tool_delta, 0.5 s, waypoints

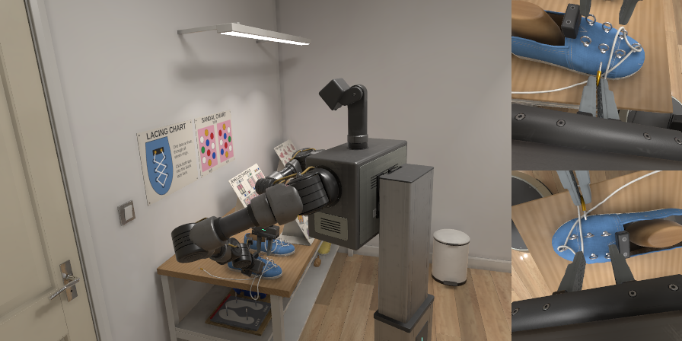R -20 747 1463, -16 99 -6, -91 -12 41, 36. L -55 794 1385, 24 70 67, 88 13 -45, 5. Base. Camera 852, -2 25 97, 100 7 0

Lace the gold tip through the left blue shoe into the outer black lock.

R500491512497494502500 L509500512500501500495 B500500500
